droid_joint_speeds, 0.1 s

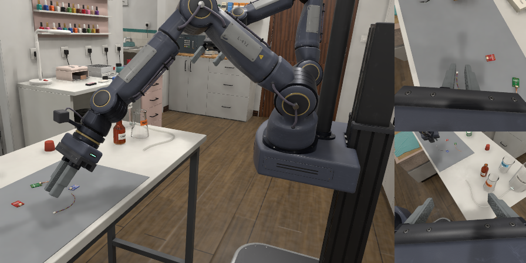R joints -20 5 2 118 27 32 118, 402 -6 303, 32 67 -67, 88 -46 -4, 110. L joints 8 50 -44 83 146 -11 68, 516 615 58, 26 59 -77, 91 -41 0, 17. Torso joints 511. Camera 10 1087 412, 33 -89 -31, -93 -36 5

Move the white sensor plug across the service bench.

[0.00, 0.00, 0.00, 0.00, 0.00, 0.00, 0.00, 0.00, -0.05, 0.05, -0.06, -0.04, 0.03, -0.08, 0.06, 0.84, 0.000]
